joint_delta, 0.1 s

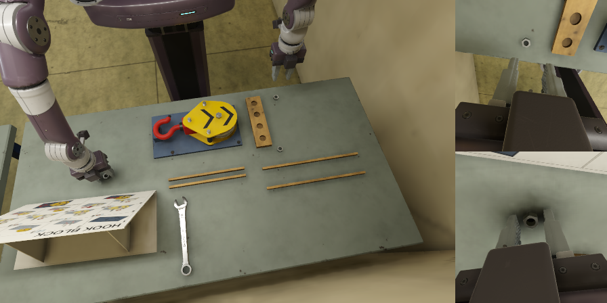R joints 13 64 36 56 0 25 -28, 487 -287 17, -1 0 -100, 26 -97 0, 35. L joints 36 30 32 119 -25 -1 -12, 280 346 150, 1 0 -100, -2 -100 0, 35. Torso joints 889. Base. Camera 812 81 816, -39 6 -92, 16 99 0

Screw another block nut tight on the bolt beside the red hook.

R499505500497499496501500 B500500500
